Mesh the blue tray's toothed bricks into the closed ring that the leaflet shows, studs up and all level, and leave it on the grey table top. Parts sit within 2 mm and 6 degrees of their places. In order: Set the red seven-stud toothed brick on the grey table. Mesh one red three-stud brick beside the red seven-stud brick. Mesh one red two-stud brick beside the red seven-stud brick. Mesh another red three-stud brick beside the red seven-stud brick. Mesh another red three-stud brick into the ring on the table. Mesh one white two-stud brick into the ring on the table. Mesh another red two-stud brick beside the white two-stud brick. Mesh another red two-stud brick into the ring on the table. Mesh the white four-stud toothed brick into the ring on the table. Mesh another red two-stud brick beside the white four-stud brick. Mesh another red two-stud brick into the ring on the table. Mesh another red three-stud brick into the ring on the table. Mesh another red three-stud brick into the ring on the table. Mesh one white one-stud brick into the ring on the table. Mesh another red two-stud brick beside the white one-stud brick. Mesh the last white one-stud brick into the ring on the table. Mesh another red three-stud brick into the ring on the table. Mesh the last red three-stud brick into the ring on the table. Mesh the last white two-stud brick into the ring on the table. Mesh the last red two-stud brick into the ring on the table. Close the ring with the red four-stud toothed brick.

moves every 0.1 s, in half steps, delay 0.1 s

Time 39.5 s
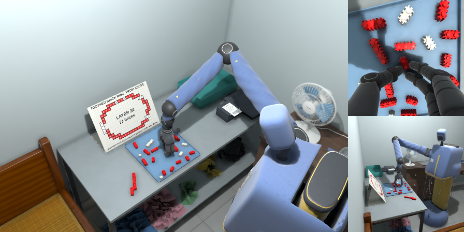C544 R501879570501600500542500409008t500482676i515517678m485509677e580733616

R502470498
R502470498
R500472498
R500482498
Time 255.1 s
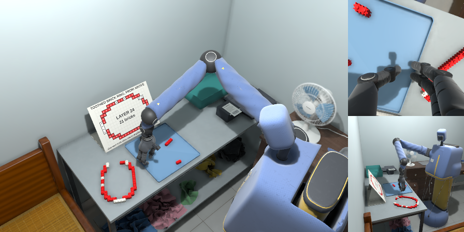C544 R477873548500600500445500416023t500476677i515522679m485522678e558736602

R629498497500426498500e571470538
R617498499500434498500e564476533
R600496498500444496500
R576496499500456496500
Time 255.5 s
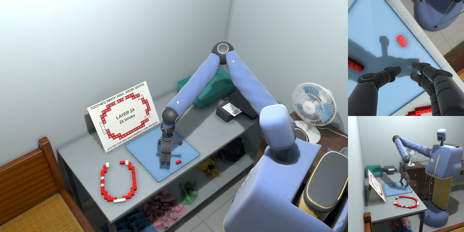C544 R503873549500600500494500400023t500476677i515522679m485522678e573729610

R554498498500468498500
R528498499500484498500
R510498497500494498500
hold
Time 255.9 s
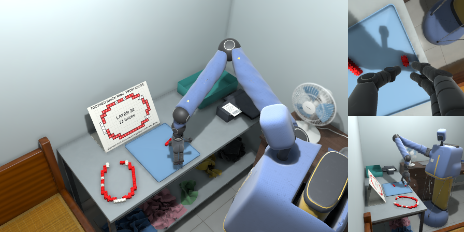C544 R516872549501600500518500402023t500476677i515522679m485522678e580727613

R500498498
R500498498
R500508500
R500520500
